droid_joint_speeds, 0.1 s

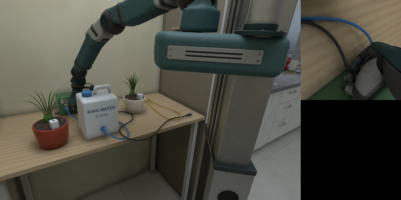R joints 26 96 42 24 -85, 633 -315 36, -9 -62 -78, 58 60 -55, 1, tips 19 34 106, 18 56 110, 7 45 63. Torso joints 894. Base. Camera 86 575 466, 14 -92 -35, -98 -17 4

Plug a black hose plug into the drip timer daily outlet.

[0.00, -0.03, 0.07, -0.04, 0.00, 1.00, -0.006, -0.075, 0.036, -0.025, 0.110, 0.071, 0.000, 0.000, 0.000, 0.000, 0.000, 0.000, 0.00]
